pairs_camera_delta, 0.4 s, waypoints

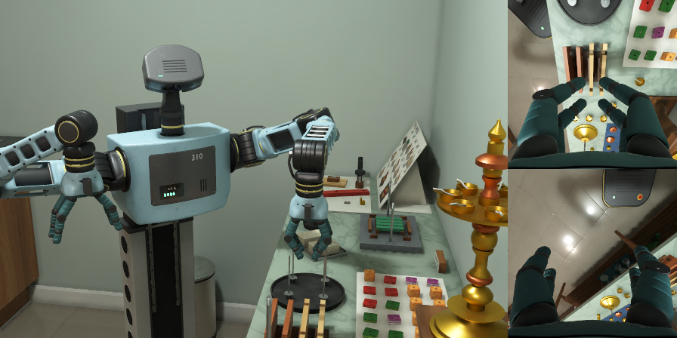R -362 127 1246, 0 96 29, 85 -15 50, 112, tips 19 -66 131, 19 66 131, -19 66 131, -19 -66 131. L 121 181 1290, 1 96 29, 99 4 -15, 18, tips 19 17 131, 19 -17 131, -19 -16 131, -19 17 131. Base. Camera 776, 0 -96 -29

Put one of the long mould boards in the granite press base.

R: position x=+1 y=+0 z=+0 rotation rx=+0.0 ry=+0.0 rz=+0.1 ring ring_x=+0 ring_y=+0 ring_z=+0 | L: position x=-2 y=+109 z=+37 rotation rx=-0.1 ry=+0.4 rz=+0.5 grip=+1 thumb thumb_x=+0 thumb_y=+0 thumb_z=+0 index index_x=+0 index_y=+0 index_z=+0 middle middle_x=+0 middle_y=-1 middle_z=+0 ring ring_x=+0 ring_y=+0 ring_z=+0 | base forward=+0 left=+0 turn_left=+0.0
